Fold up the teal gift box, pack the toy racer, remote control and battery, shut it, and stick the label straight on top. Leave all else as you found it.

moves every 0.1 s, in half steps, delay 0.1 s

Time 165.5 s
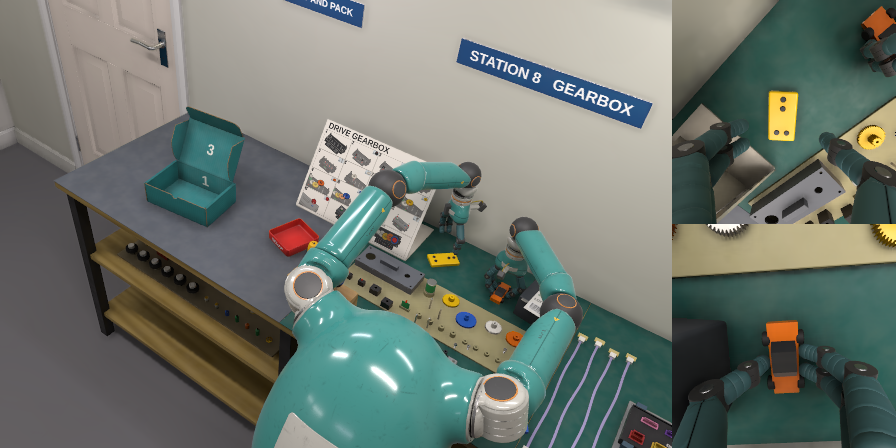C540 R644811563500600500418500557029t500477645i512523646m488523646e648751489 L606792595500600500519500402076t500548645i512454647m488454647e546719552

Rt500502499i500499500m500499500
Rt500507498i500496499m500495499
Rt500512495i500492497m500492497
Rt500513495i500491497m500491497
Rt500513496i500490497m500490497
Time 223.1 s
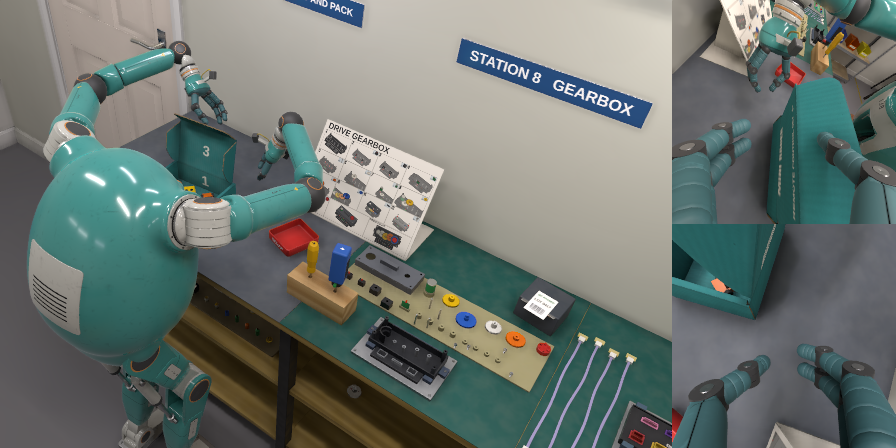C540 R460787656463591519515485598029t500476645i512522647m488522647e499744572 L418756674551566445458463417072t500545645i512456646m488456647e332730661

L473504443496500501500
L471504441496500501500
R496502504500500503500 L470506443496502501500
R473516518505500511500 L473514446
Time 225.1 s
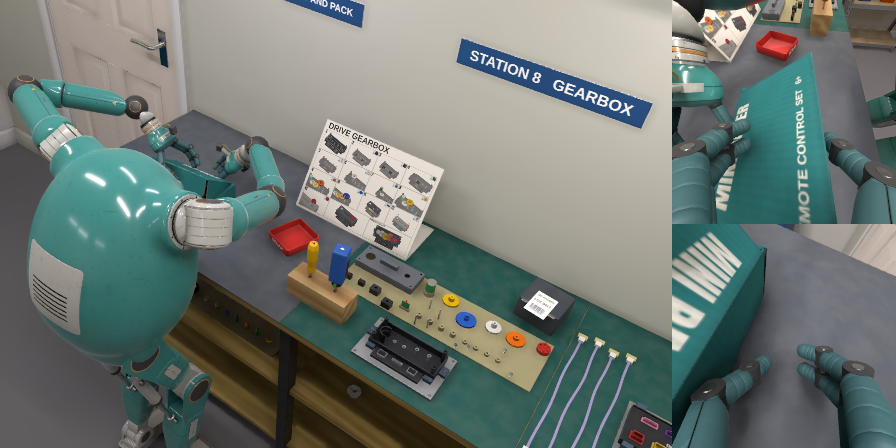C540 R420805674437571532521476595027t500478645i512522647m488522647e473760583 L402782642564570469454503411076t500549645i512456646m488456647e293726644

Rt500496501 L503500506t500491501
Rt500497500 L505500509
Rt500497500 L507502513503498500500t500492500
L505508509510498496500t500492500
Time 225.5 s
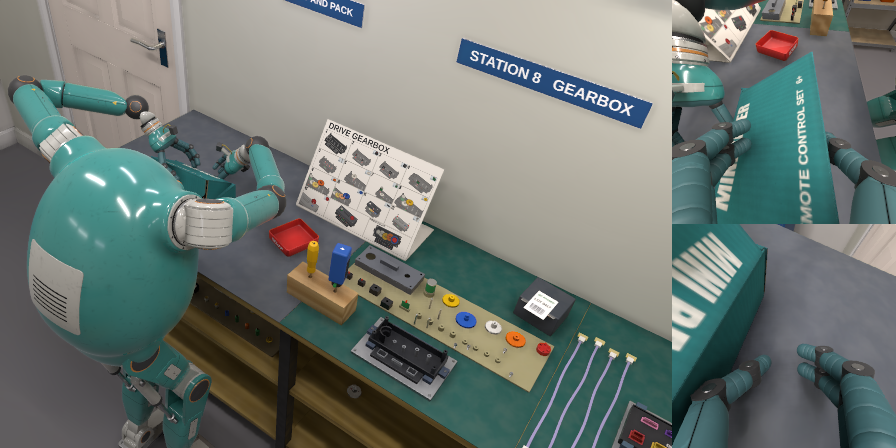C540 R420805674437571532521476595028t500477646i512522647m488522647e473760583 L402782643564570469454503411073t500547646i512456646m488456647e293726644

Rt500496500 L500514500519498490500t500492499
L496518493523500489500
L495518491523500489500
L496520493520500489500
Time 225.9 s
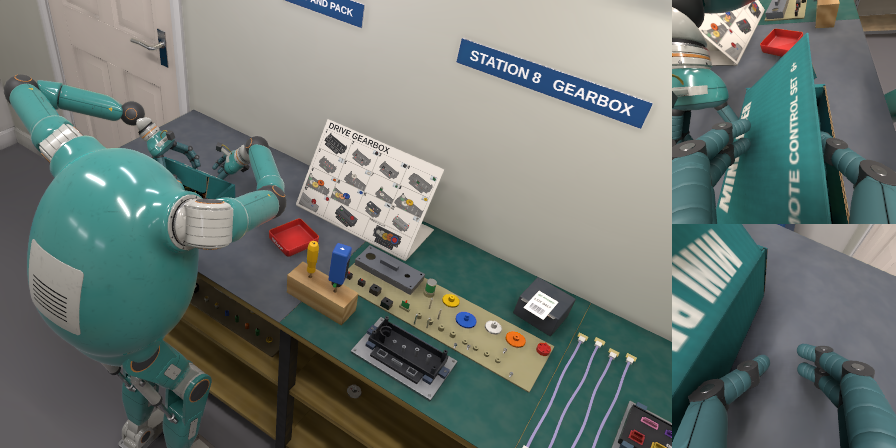C540 R420805674437571532521476595030t500475646i512522647m488522647e473761583 L402786642569569480455519413069t500542645i512456646m488455647e291724642

L495520491519498490500t500498500m500501500
Rt500499500 L495518489511498495500t500499500
Rt500499499 L495516489500500500500m500502500
L495514489489500505500t500500501m500504500
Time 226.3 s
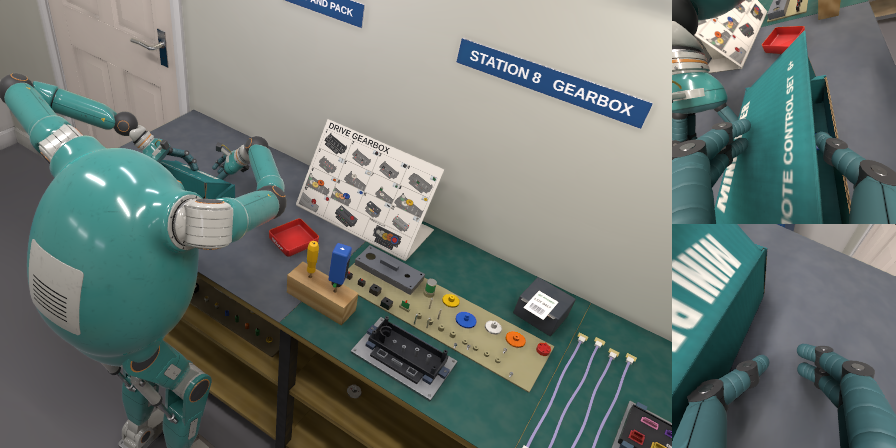C540 R420805674437571532521476595030t500475646i512522647m488522647e473761583 L401788640573567486456530415071t500542645i512456646m488452646e289723640

R501496499 L493514487480500511500m500506500
R510480504t500499500 L493516487476500512500t500499500m500508500
R520458512 L495516491474500514500i500501500m500505501
R528438506t500501501e525466503 L496518493474500514500t500493499i500504500m500508501
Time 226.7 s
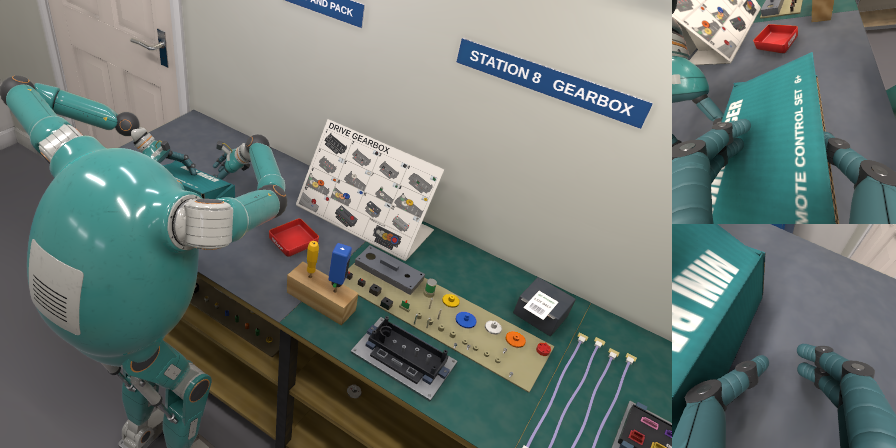C540 R421803674437571532521476595030t500475645i512522647m488522647e473760583 L400791638569569478455517412077t500546646i512456646m488447646e289725641

R527432496e538468496 L497518497476498512500t500491499i500505500m500510501e515518513
R519454493 L499514499481498510500t500490499i500505500m500512501
Rt500501500 Lt500489499i500504500m500514501
Lt500504500i500495500m500508500
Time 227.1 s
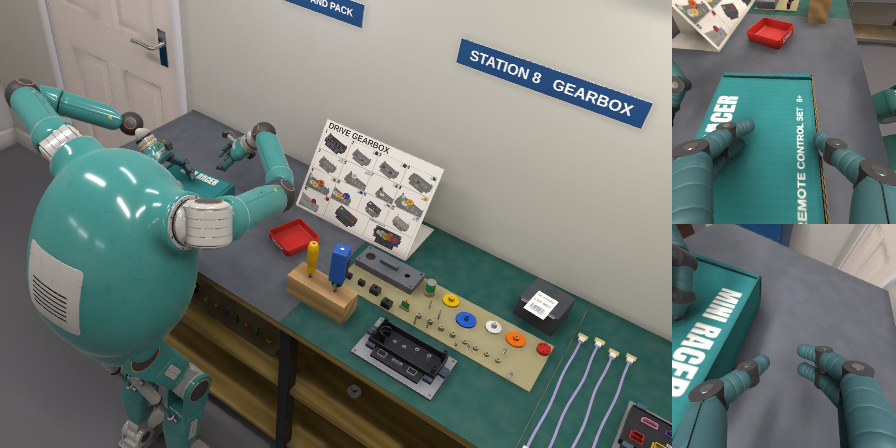C540 R425792674437571532521476595029t500476646i512522647m488522647e479754583 L399793637565570470455504411065t500538645i512461646m488451646e291728642

Lm500507501
Li500495500
R503490500 L499496499t500495500i500505500m500507500
R510458496 L499474499t500495500i500505500m500506500
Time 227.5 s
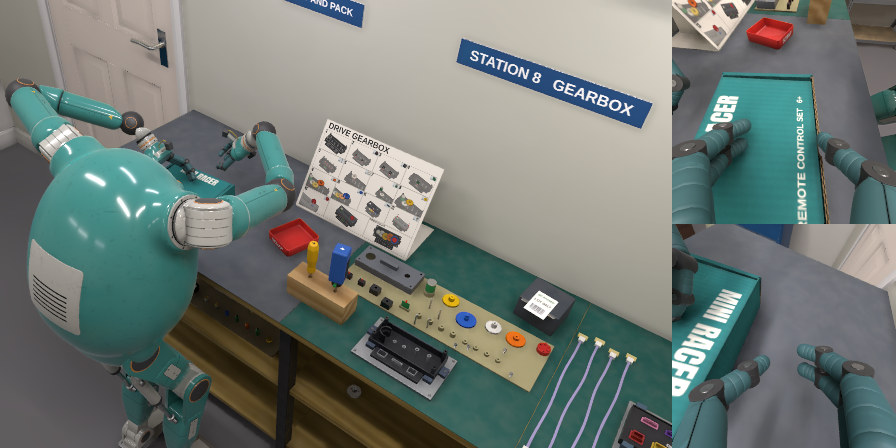C540 R425792674437571532521476595029t500476646i512522647m488522647e479754583 L399793637565570470455504411072t500544645i512456647m488453647e291728642

R521430490 L501452504496498504500t500495500i500505500m500505500
R531422486 L505452517493490510500t500495500i500505500m500505500
R544430480503502497500 L509466530488480514500t500495500i500505500m500505500
R570436469506510489500 L513480548484472521500t500495500i500505500m500505500
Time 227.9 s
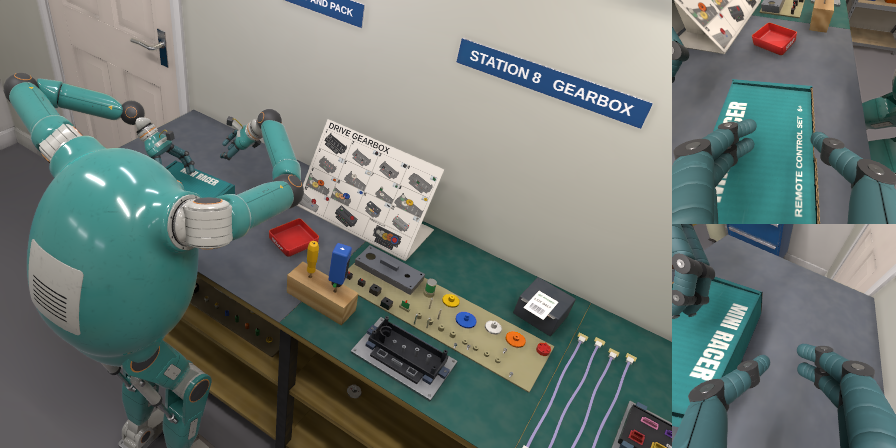C540 R432776671438571533522475594029t500476646i512522647m488522647e487748581 L400783640562573471462496408056t500536645i512464647m488461646e292723643

R591444459507516482500e583468448 L516492557480466525500t500496500i500505500m500505500
R606452451507516479500e585466438 L517496561477462528500t500495500i500505500m500505500
R608456448507516479500e576468432 L516496563478460529500t500496500i500505500m500505500
R611456448507518479500 L516496563480460528500t500496500i500505500m500505500
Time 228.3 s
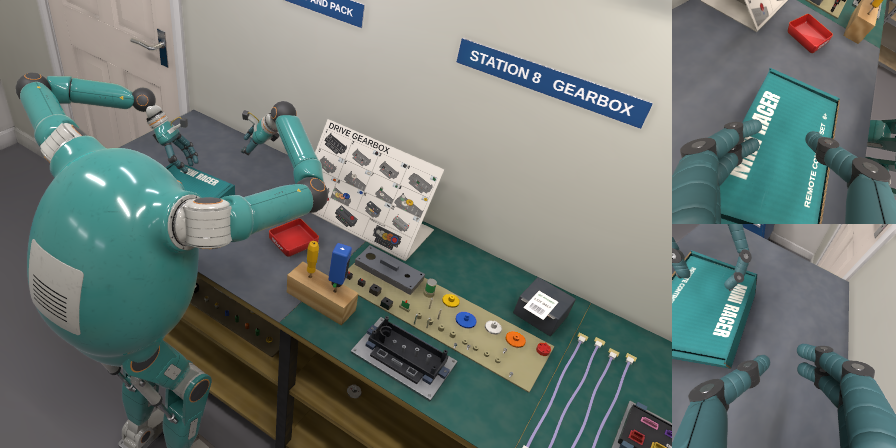C540 R454765661454577544529466589029t500476646i512522647m488522647e504741568 L403782653554580475490476403046t500531645i512469647m488466646e300726649

R611456448510518479500 L516494563480460528500t500496500i500505500m500505500
R611458448509516478500 L517496561480462528500t500496500i500505500m500505500
R611456448507516479500 L517496561480462528500t500496500i500505500m500505500
R610456450507518479500 L516496563480462528500t500496500i500505500m500505500
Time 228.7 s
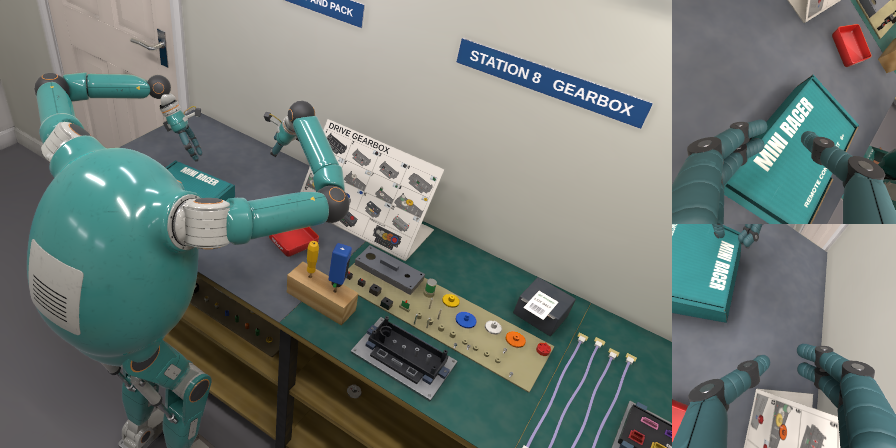C540 R475757651471580553533456583029t500476646i512522647m488522647e514737555 L406781665545586476520464409037t500527645i512474647m488471647e308728653

R610460450507518479500 L516496563480462528500t500496500i500505500m500505500
R611458448509518478500e531464423 L517496564480460528500t500496500i500505500m500505500
R611458448509518478500e527462421 L519496563480460528500t500496500i500505500m500505500
R608458448509518478500 L517496561480462528500t500496500i500505500m500505500
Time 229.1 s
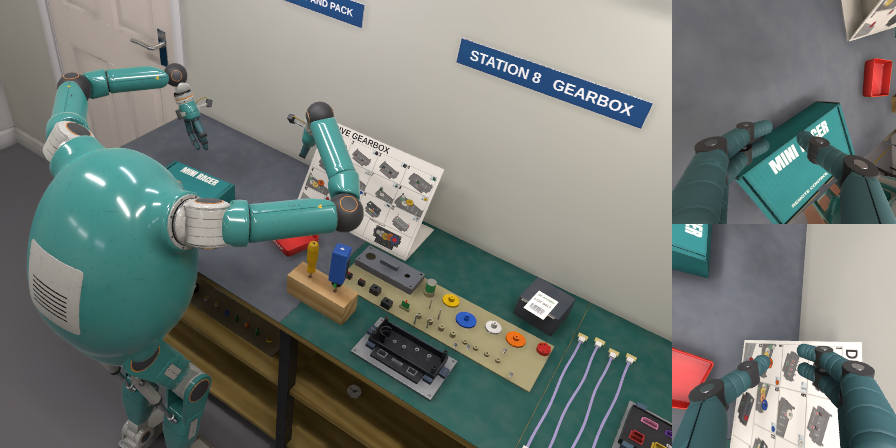C540 R499748640492579561536445576029t500476646i512522647m488522647e521730539 L409781678534590473552459425026t500522645i512480647m488477646e321729659

R611458448509518478500 L515498555483466525500t500496500i500505500m500505500
R611458448509518478500 L509498533491480514500t500496500i500505500m500505500
R611458448507518479500 Lt500496500i500505500m500505500
R610458447507518479500 Lt500496500i500505500m500505500
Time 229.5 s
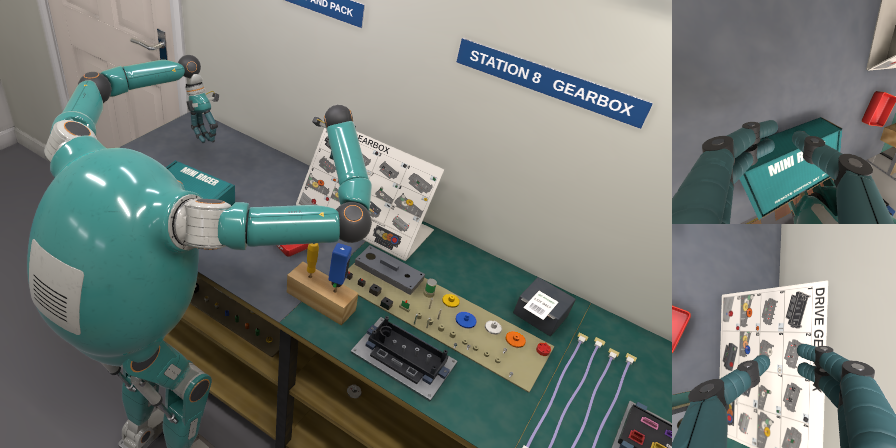C540 R526738627516574566535434566029t500476646i512522647m488522647e525722520 L412780687526592470571461442014t500517645i512487647m488484647e335728662

R608458448509518478500 Lt500496500m500505500
R611460448509518478500 Lt500496500m500505500
R598466455507516479500e495478452 Lt500498499i500503499m500502499
R556480474e496484473 Lt500500501i500501500m500501500
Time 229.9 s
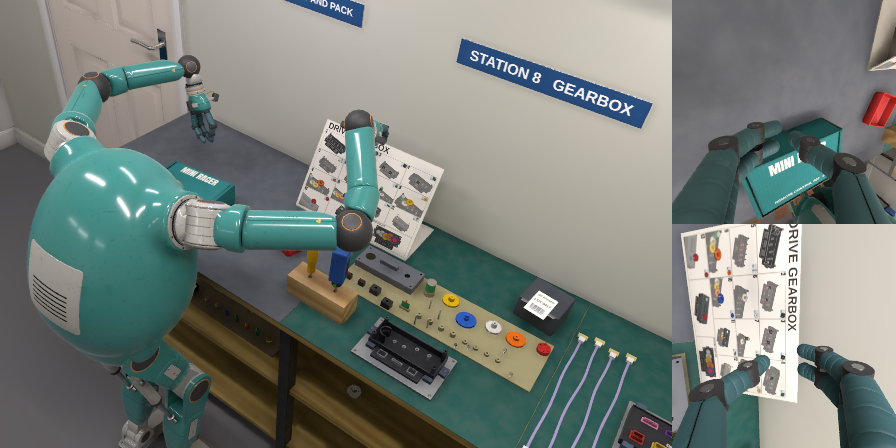C540 R549729616535565567531424557029t500476646i512522647m488522647e524717508 L412780687526592470571461442005t500512645i512490647m488489646e335728662

R516494493501504496500 Lt500498499i500502499m500502499
L499502501t500494497i500505498m500505498
R499502501 Lt500499500i500499500m500499500
Lt500497499i500502499m500502499
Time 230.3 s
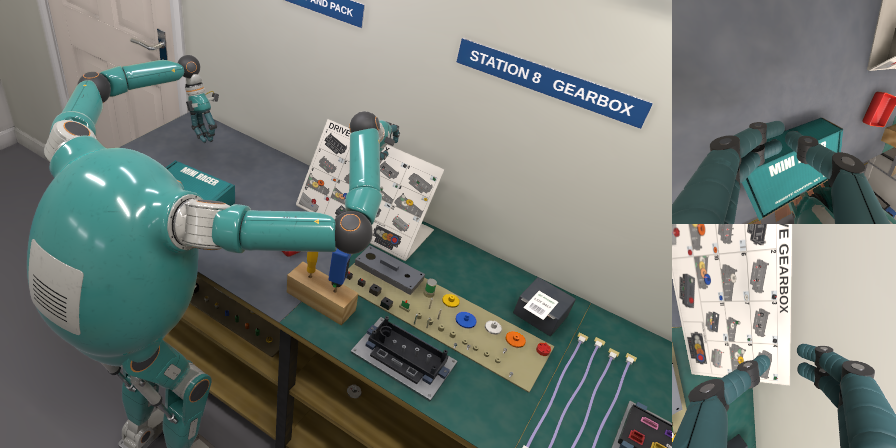C540 R551728615537564567531423556029t500476646i512522647m488522647e524717507 L412780687526592470571461442000t500509643i512493645m488492645e335728662

Lt500494498i500504498m500504499
Lt500491496i500507497m500507497
R500502500 Lt500504502i500496502m500498502
hold
hold
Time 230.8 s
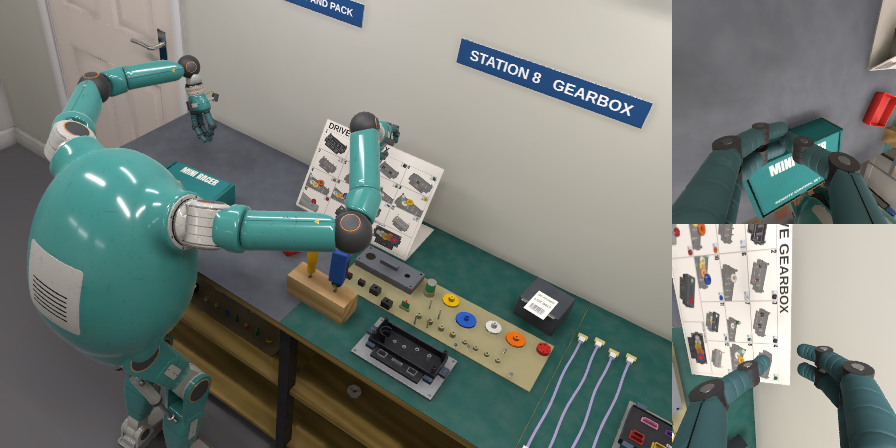C540 R551728615537564567531423556029t500476646i512522647m488522647e524717506 L412780687526592470571461441000t500507643i512494645m488493645e335728662

hold
B499498499
B496494498
B492488496
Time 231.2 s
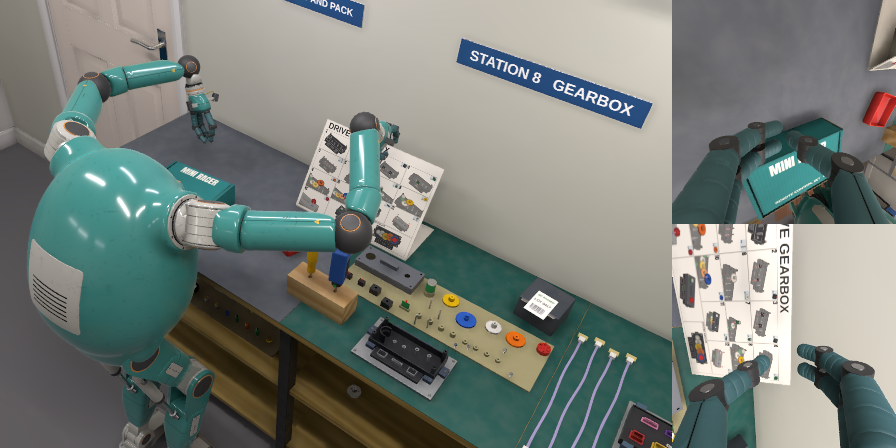C540 R551728615537564567531423556029t500476646i512522647m488522647e524717505 L412780687526592470571461441003t500511645i512490647m488490647e336728661

B488483495
B484478493
B481473491
B479469490
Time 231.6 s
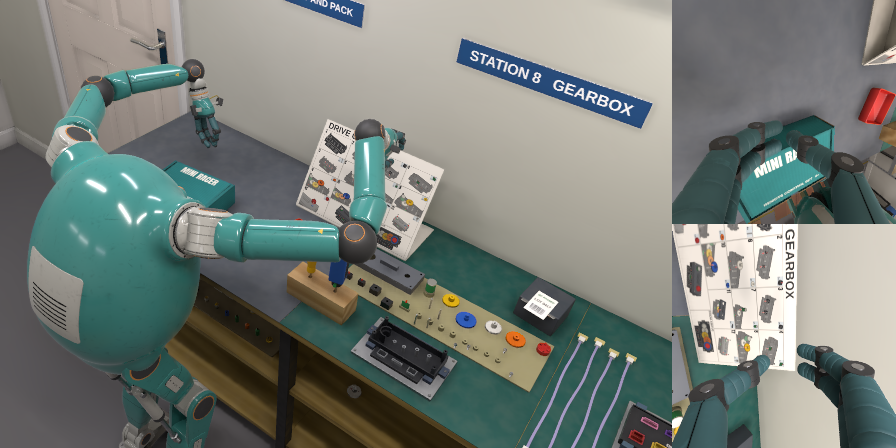C540 R555728605538564566532423556029t500476646i512522647m488522647e527717496 L417780679526592470570461440003t500511645i512490647m488490647e340728655

B477467489
B476465488
B475464488
B474464488
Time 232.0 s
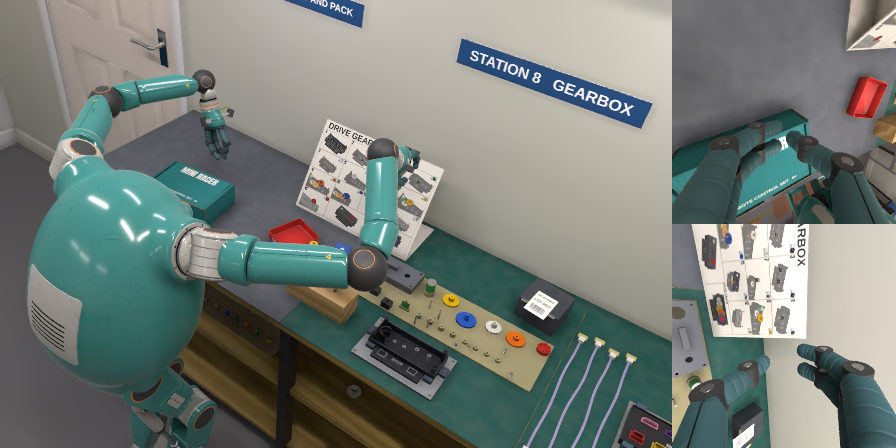C540 R565728580541564565534423555029t500476646i512522647m488522647e533717470 L429780660525592469568461438003t500511645i512490647m488490647e353728636

B475465488
B476466488
B478468489
B480470490
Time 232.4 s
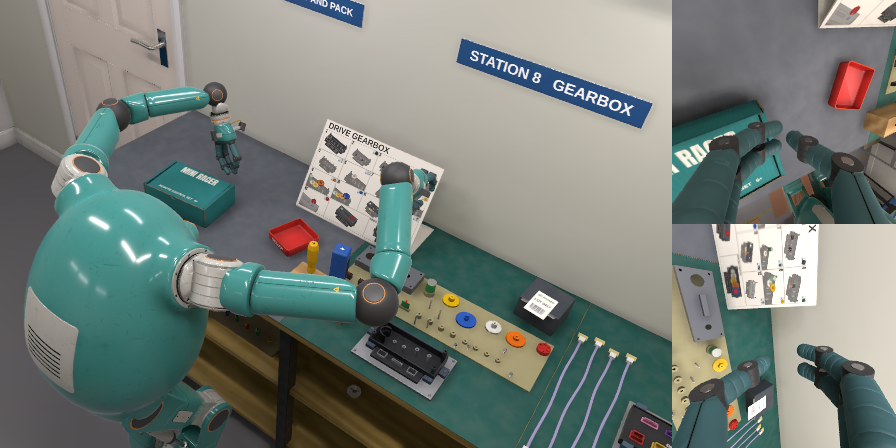C540 R571728559543564564536423553029t500476646i512522647m488522647e536717453 L439780643524592468566461436003t500511645i512490647m488490647e360728624

B483475492
B486480494
B489484495
B493490496
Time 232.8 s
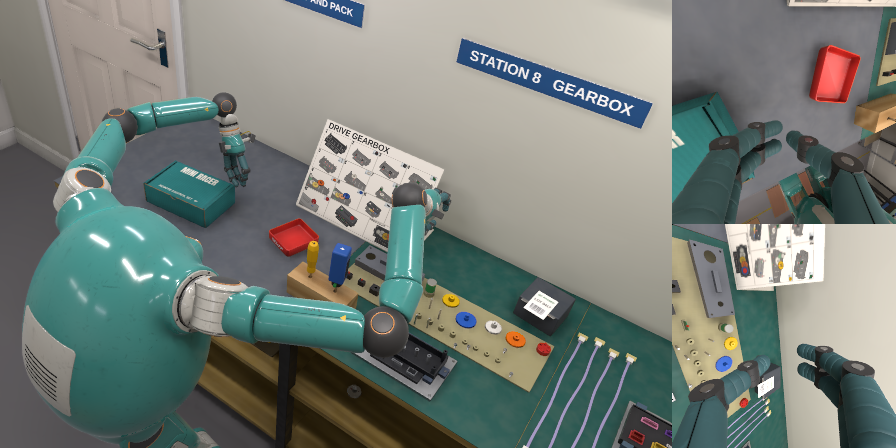C540 R577728541544564562537423552029t500476646i512522647m488522647e539717435 L447780628523592468564461434003t500511645i512490647m488490647e369728611

B497495498
B500497499
B502494498
B504488496
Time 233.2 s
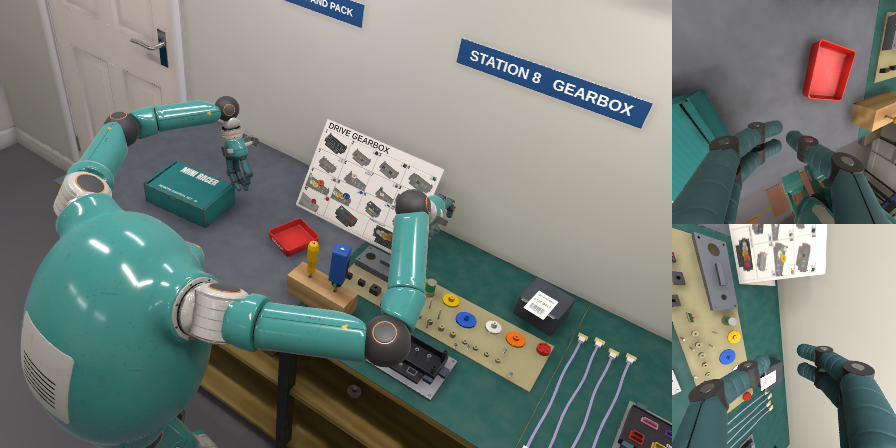C540 R579728537545564562537423552029t500476646i512522647m488522647e540717432 L449780625523592467564461434003t500511645i512490647m488490647e371728609

B507481494
B508475492
B509471490
B511468489
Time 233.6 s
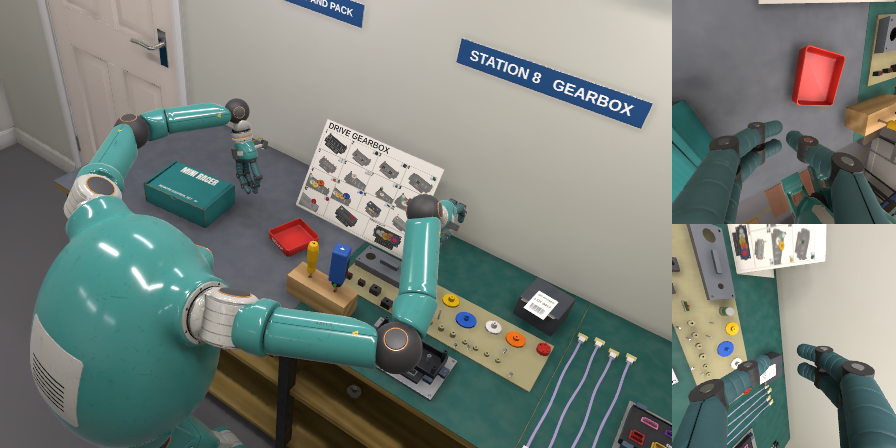C540 R587728532546564561538423552029t500476646i512522647m488522647e546717428 L458780622522592467562461433003t500511645i512490647m488490647e379728607

B512466489
B512465488
B512464488
B512464488
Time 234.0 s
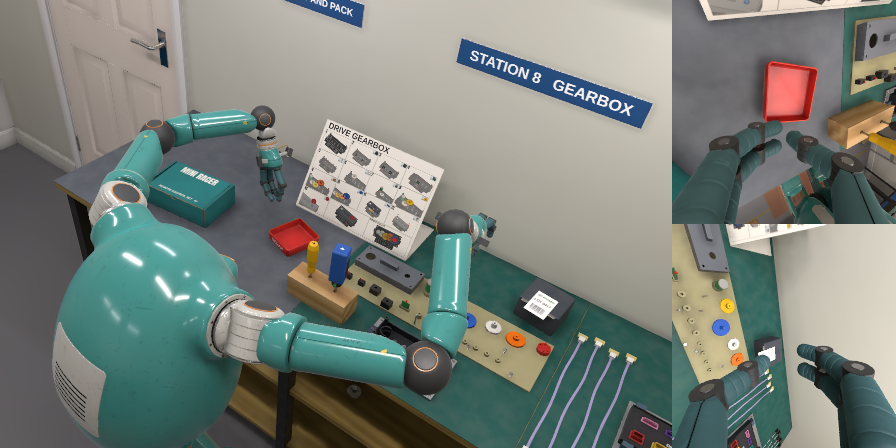C540 R605728518548564559540423550029t500476646i512522647m488522647e561717414 L480780613521592466560461430003t500511645i512490647m488490647e402728601

B512465488
B511467489
R500500500 B510471490
B508475491
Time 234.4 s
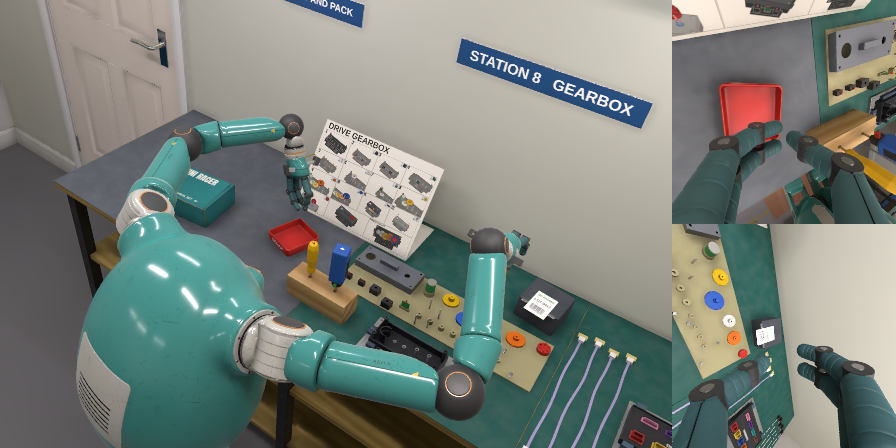C540 R620728506550564558542423549029t500476646i512522647m488522647e573717404 L499780605519592466558461428003t500511645i512490647m488490647e420728595

B507480493
B505485495
B503491497
hold
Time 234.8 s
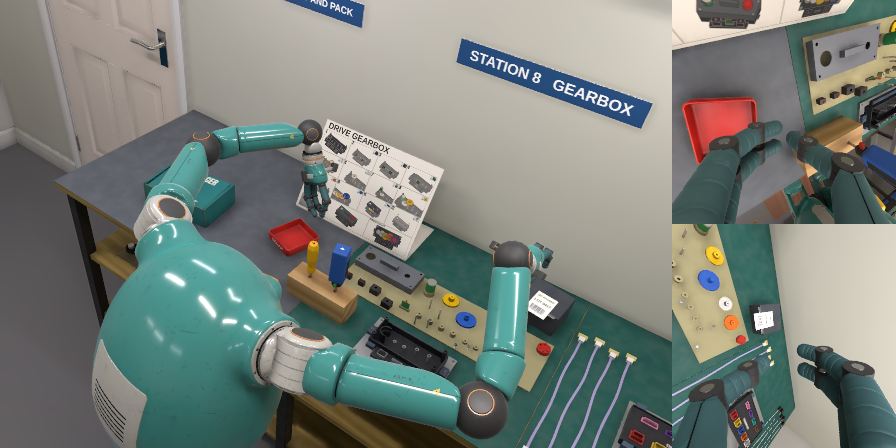C540 R629728498551564557543423548029t500476646i512522647m488522647e578717398 L509780600519592465556461427003t500511645i512490647m488490647e429728592

hold
R499506504 B500500500
R514548517504500496500
R531594532509500492500
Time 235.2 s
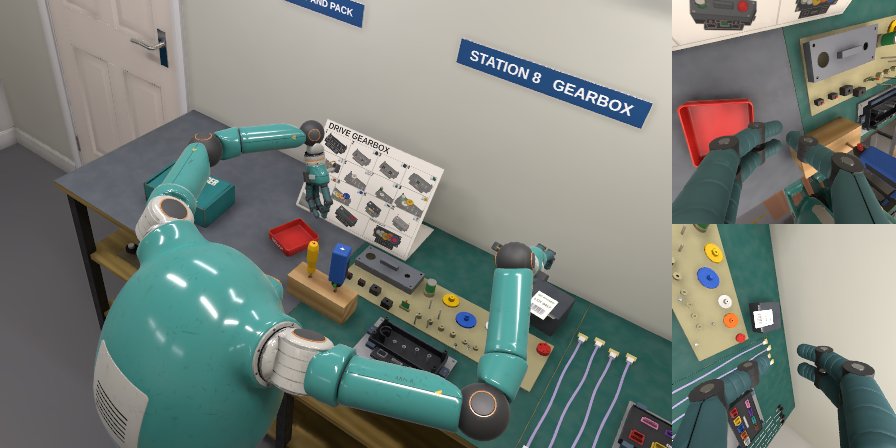C540 R628728498551564557543423548029t500476646i512522647m488522647e578717398 L509780600519592465556461427003t500511645i512490647m488490647e429728592

R536614540510500490500
R533612543512500489500
R530612543512500489500
R532614542512500489500
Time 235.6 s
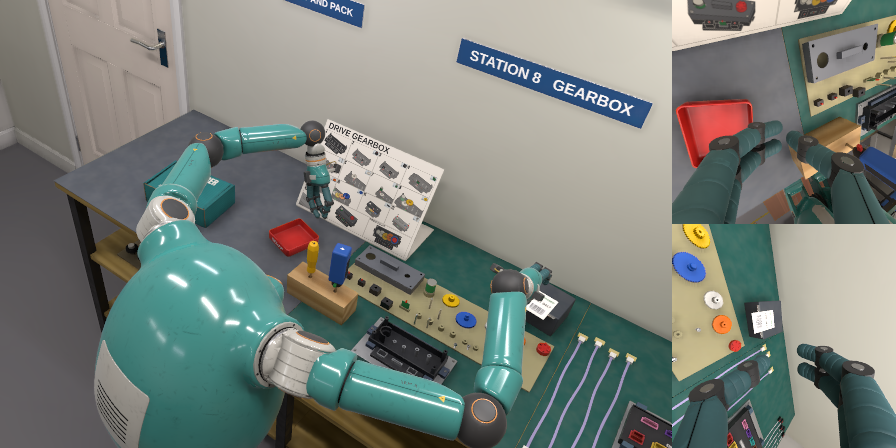C540 R636750506555557561538418542029t500476646i512522647m488522647e580729401 L509780600519592465556461427003t500511645i512490647m488490647e429728592

R533616543512500489500
R533616543512500489500
R532612542510500490500
R529608539510500490500
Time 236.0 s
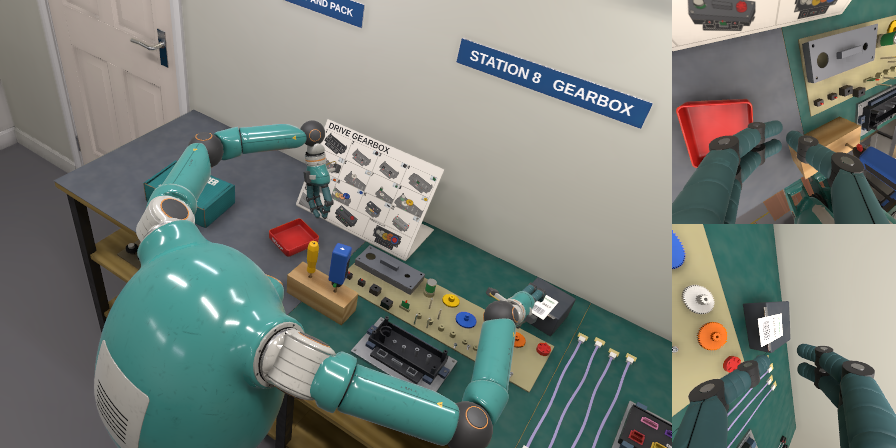C540 R644777517559546566530411534029t500476646i512522647m488522647e578751412 L509780600519592465556461427003t500511645i512490647m488490647e429728592

R518568524
R507524507
hold
hold
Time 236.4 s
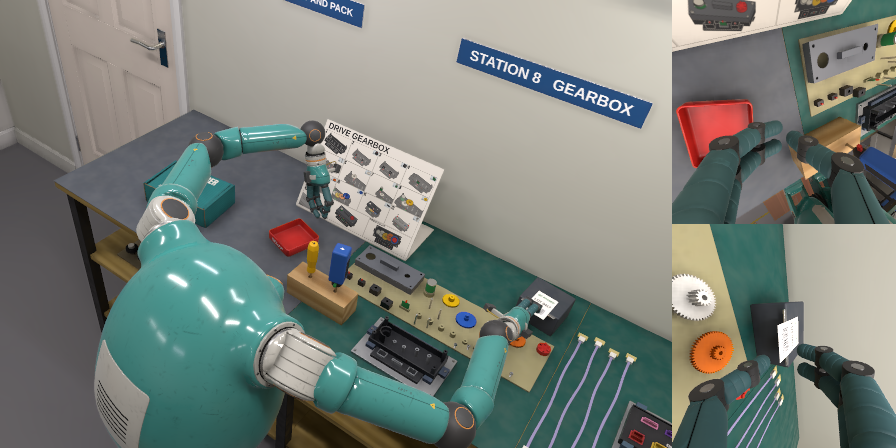C540 R648788521561541568527409531029t500476646i512522647m488522647e576758416 L509780600519592465556461427003t500511645i512490647m488490647e429728592

R510514516506502494500
R519528529512502489500
R521532530510502490500
R521516527507502493500
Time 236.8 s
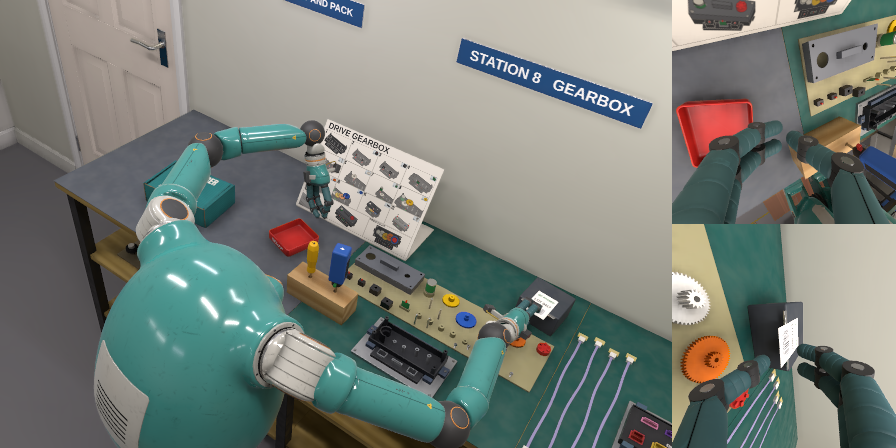C540 R650791524563536569524407527029t500476646i512522647m488522647e574763421 L509780600519592465556461427003t500511645i512490647m488490647e429728592

R521508527506502494500
R519508523504500496500
R512504516
hold
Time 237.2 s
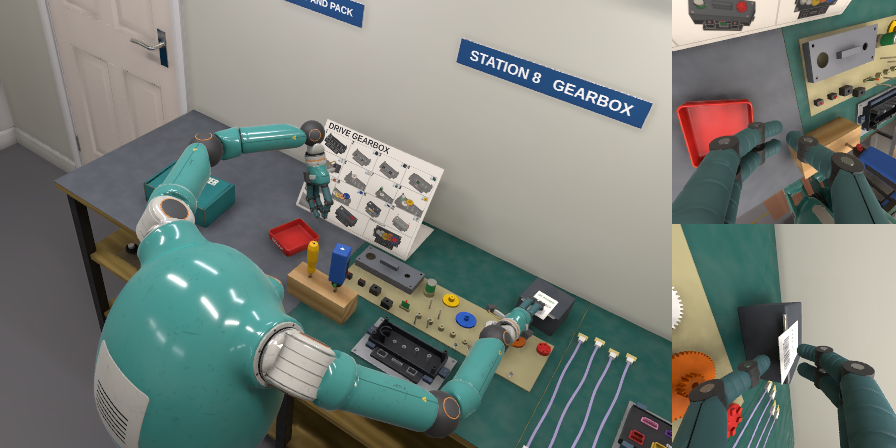C540 R654794530565530570520405522029t500476646i512522647m488522647e572766430 L509780600519592465556461427003t500511645i512490647m488490647e429728592

hold
hold
Rt500505500i500494500m500494500
hold
Rt500505500i500494500m500494500
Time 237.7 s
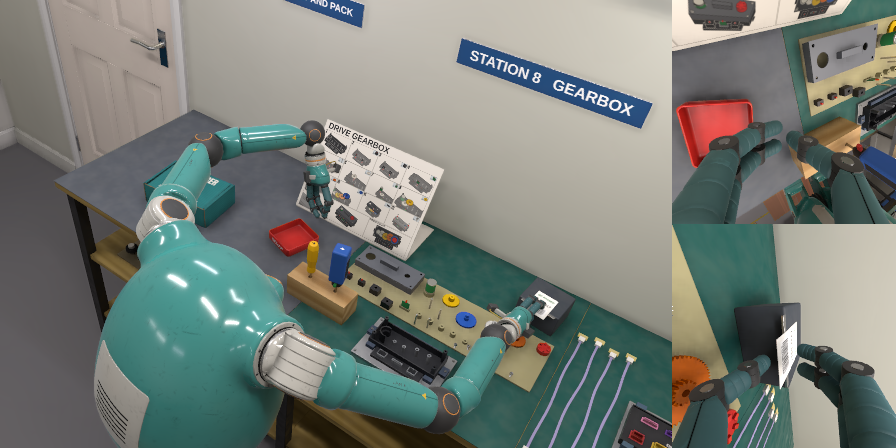C540 R655794531565529570520404522027t500477646i512521647m488521647e572766431 L509780600519592465556461427003t500511645i512490647m488490647e429728592

Rt500505500i500494500m500494500
Rt500505500i500494500m500494500
Rt500505500i500494500m500494500
Rt500505500i500494500m500494500
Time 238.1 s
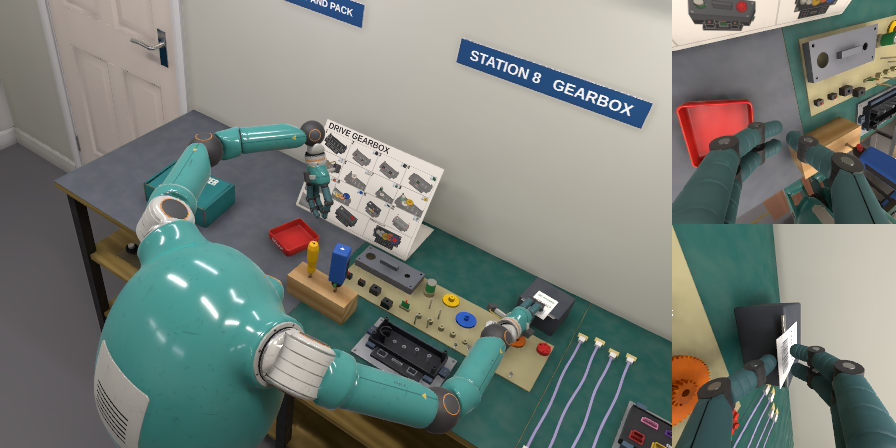C540 R655794530565530570520404522013t500484646i512514647m488514647e572766431 L509780600519592465556461427003t500511645i512490647m488490647e429728592

Rt500505500i500494500m500494500
Rt500505500i500494500m500494500
Rt500505500
Rt500502499i500498499m500498499
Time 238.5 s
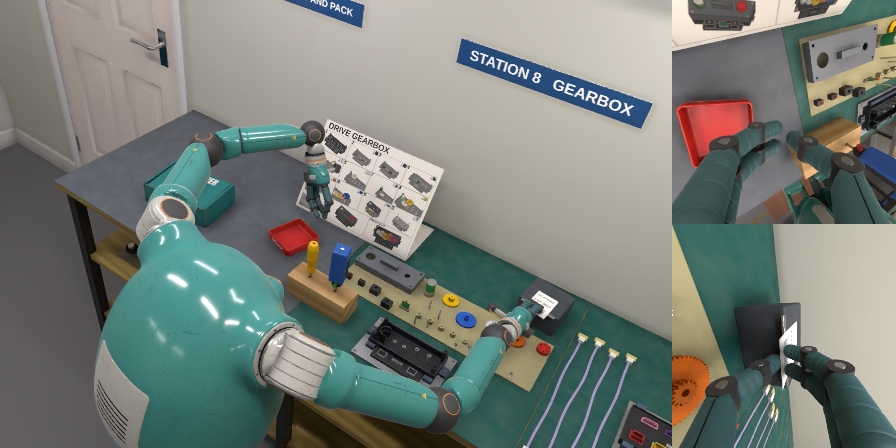C540 R655794530565530570520404522000t500490646i512507647m488507647e572766431 L509780600519592465556461427003t500511645i512490647m488490647e429728592

Rt500505497i500494497m500495497
Rt500510495i500491496m500491496
Rt500513494i500489495m500490495
hold
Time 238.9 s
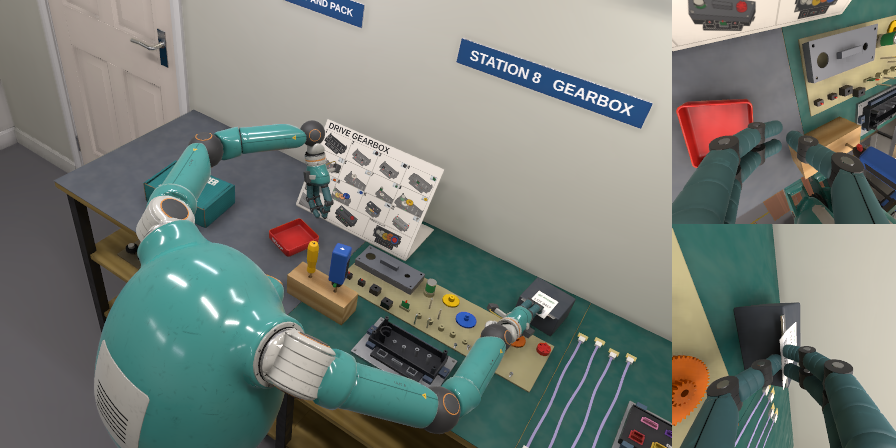C540 R655793531565529570520404522000t500491645i512506647m488506647e572766431 L509780600519592465556461427003t500511645i512490647m488490647e429728592

Rm500490495
hold
hold
R500492497
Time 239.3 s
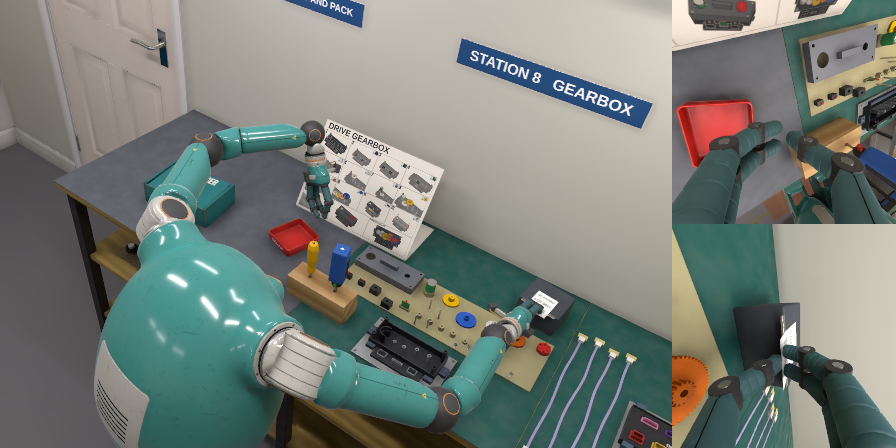C540 R655793531565529570520404522000t500492645i512506647m488505646e572766431 L509780600519592465556461427003t500511645i512490647m488490647e429728592

R500480497
R499470496499500501500m500490496
R497464494496500504500e519466482
R496460496494500506500t500508496i500491496m500493497e522456482
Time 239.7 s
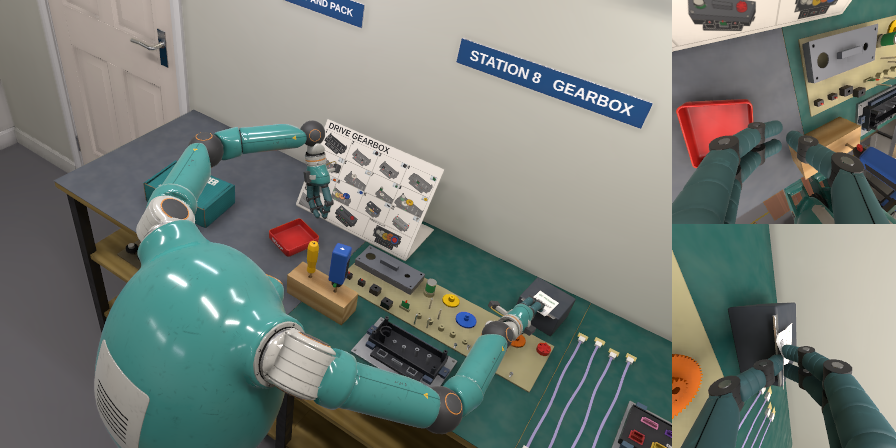C540 R655789530565531570521405523000t500493645i512505647m488504646e575762428 L509780600519592465556461427003t500511645i512490647m488490647e429728592

R494460494491500508500t500506497i500493497m500495498
R493454493490500510500
R495448491487500512500t500507497
R495444491486500514500
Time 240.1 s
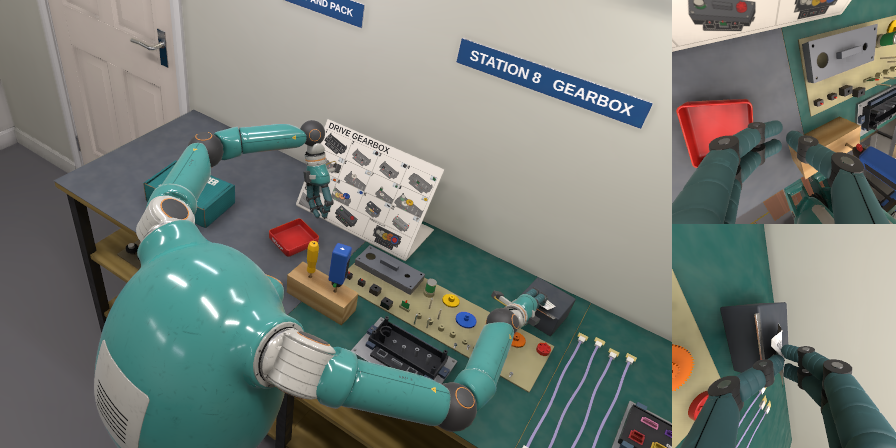C540 R654782529563538568526407528000t500492645i512505647m488504646e578754426 L509780600519592465556461427003t500511645i512490647m488490647e429728592

R493444493486500514500i500492496
R493466496490500510500i500493497
hold
R500500500499500501500
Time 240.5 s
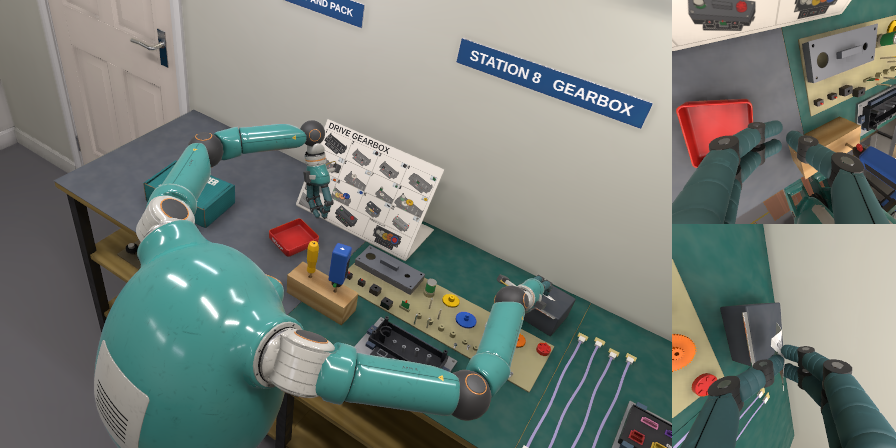C540 R652772527559549564534413536000t500492645i512505647m488504646e581743425 L509780600519592465556461427003t500511645i512490647m488490647e429728592

hold
hold
R476470492
R454438484
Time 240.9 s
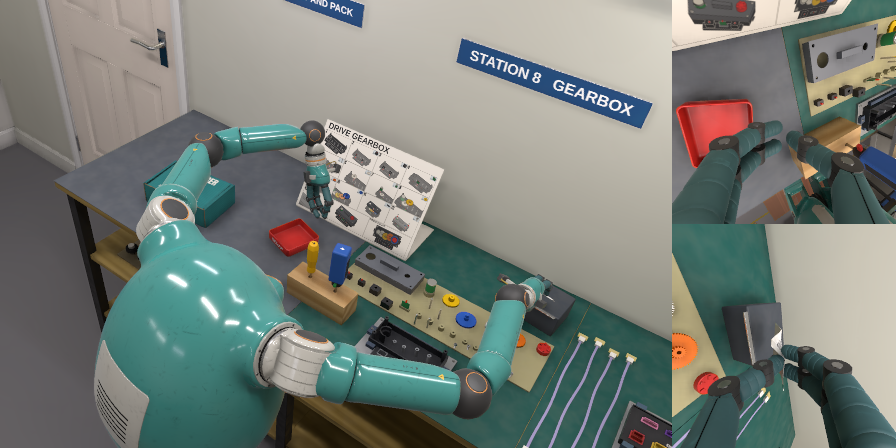C540 R651772527559550563534414537000t500492645i512505647m488504646e582742423 L509780600519592465556461427003t500511645i512490647m488490647e429728592

R442422478i500492496
R441426479t500509496i500491496m500493497
R441426482t500510495i500490495e501458463
R441424482t500511495m500492496
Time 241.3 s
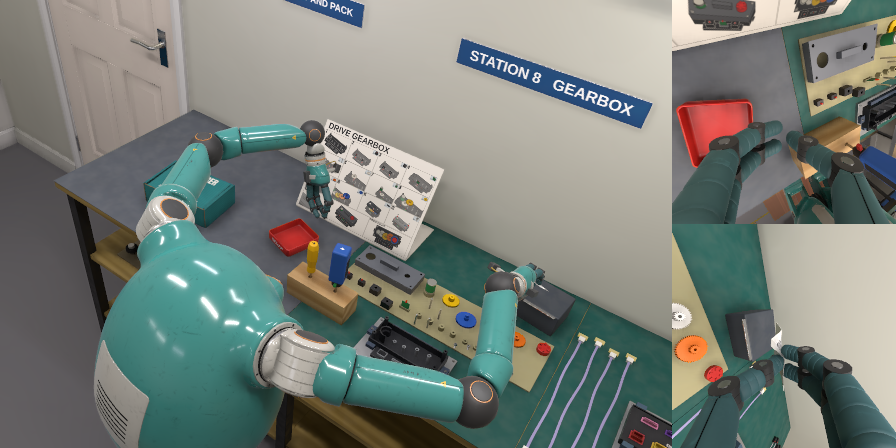C540 R640758523559550563534413537000t500492645i512505647m488504646e582737416 L509780600519592465556461427003t500511645i512490647m488490647e429728592

R442424481t500509496i500491496m500494497
R442426481t500507497i500493497m500495498
R442426481
R442426481501500501500
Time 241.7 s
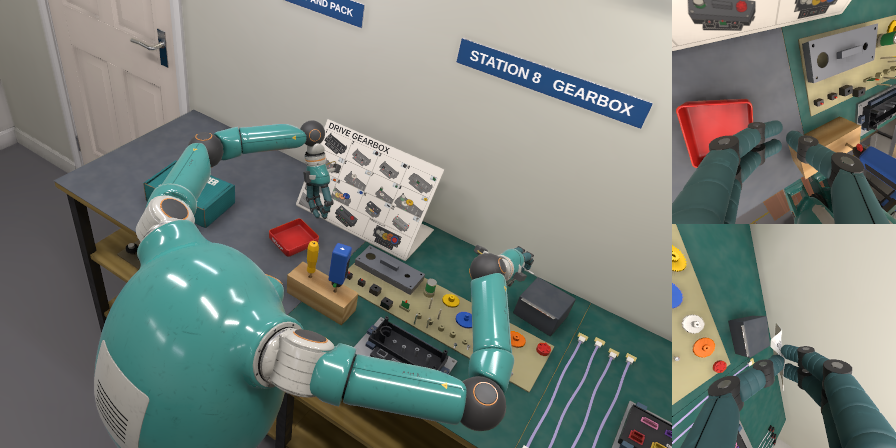C540 R626740518559550563534413537000t500492645i512505647m488504646e582726409 L509780600519592465556461427003t500511645i512490647m488490647e429728592

R442426481
R447430482
R468456489
R489486497
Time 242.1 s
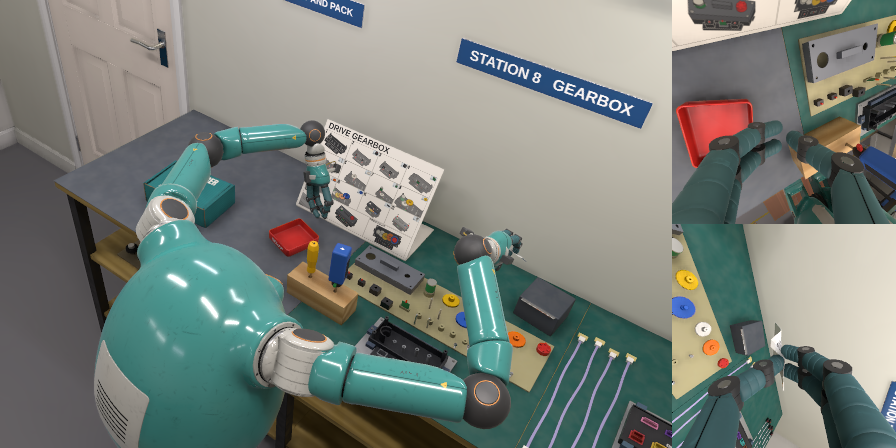C540 R615726514559550563534413536000t500492645i512505647m488504646e581720407 L509780600519592465556461427003t500511645i512490647m488490647e429728592

hold
R500500500
hold
B500502501
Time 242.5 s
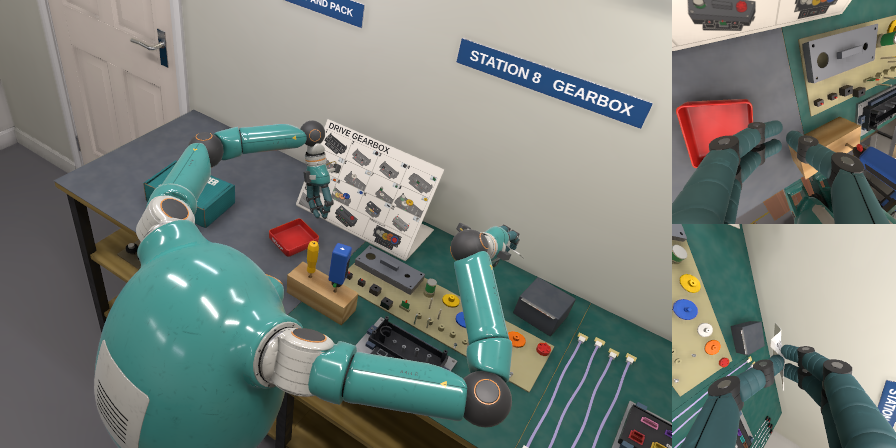C540 R614725514559550563534413537000t500492645i512505647m488504646e581720407 L509780600519592465556461427003t500511645i512490647m488490647e429728592

B499505502
B499508503
B498511504
B498515505
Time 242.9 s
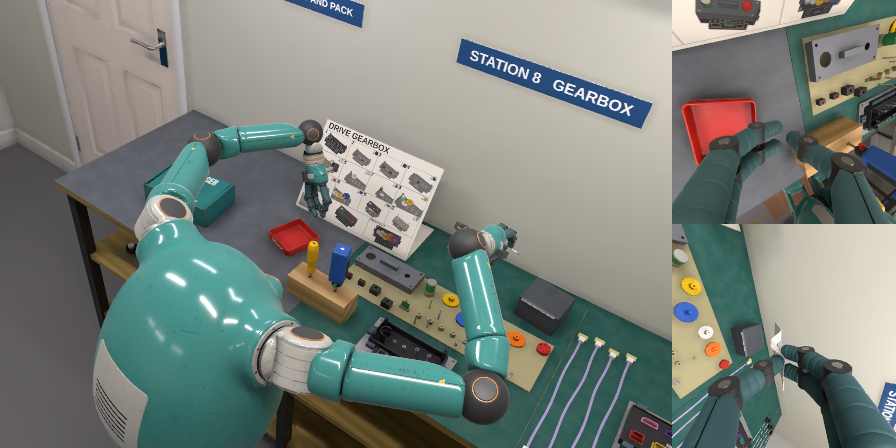C540 R611724517559550564534413537000t500492645i512505647m488504646e579719410 L507780601519592465556461427003t500511645i512490647m488490647e425728594

B497518506
B497521507
B496524508
B496527509
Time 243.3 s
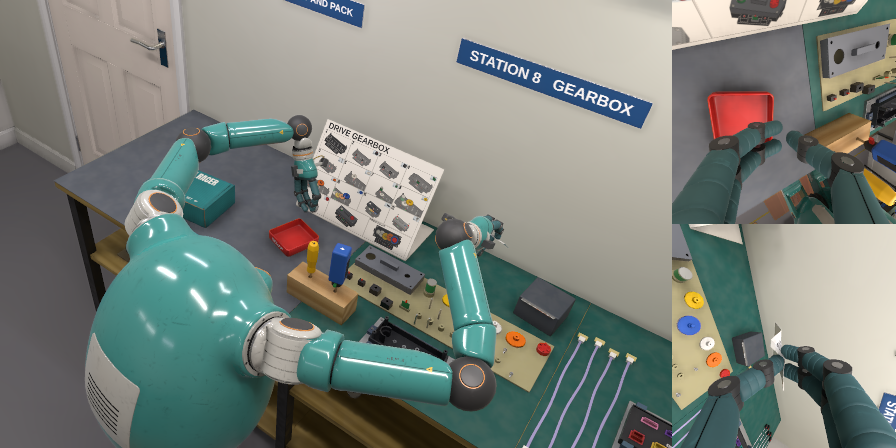C540 R605724523558550565533413537000t500492645i512505647m488504646e575719415 L499780607520592466558461428003t500511645i512490647m488490647e419728597

R499500501 B496529510
B495531511
B495532511
B495535512
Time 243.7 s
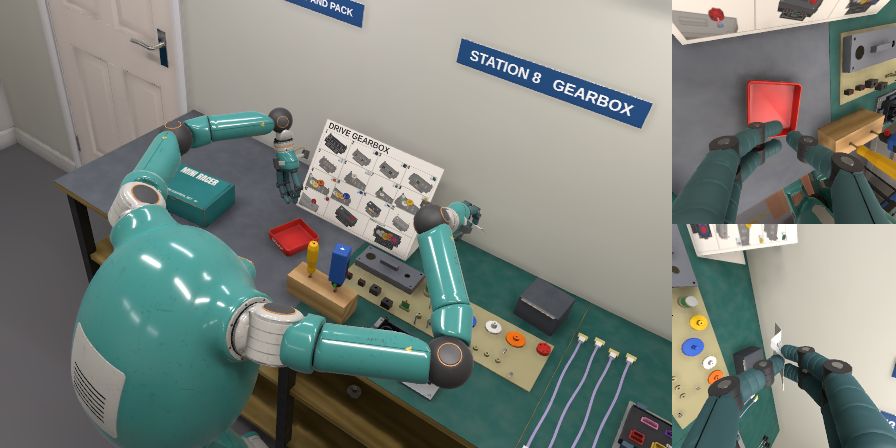C540 R592725537555550567532413538000t500492645i512505647m488504646e563720430 L483780617521592466560461430003t500511645i512490647m488490647e401728606

B494536512
B494538513
B494539514
B494539514
